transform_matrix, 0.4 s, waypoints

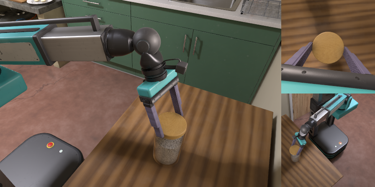R 204 -753 953, -4 -35 -93, -98 20 -3, 97. Camera -217 -876 1451, 66 36 -66, 48 -88 0
matrix: -0.200 -0.979 -0.044 0.204 -0.913 0.203 -0.355 -0.753 0.356 -0.031 -0.934 0.953; gripper: 0.097

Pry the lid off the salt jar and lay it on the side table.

matrix: -0.221 -0.975 0.009 0.203 -0.908 0.202 -0.368 -0.753 0.357 -0.089 -0.930 0.959; gripper: 0.087
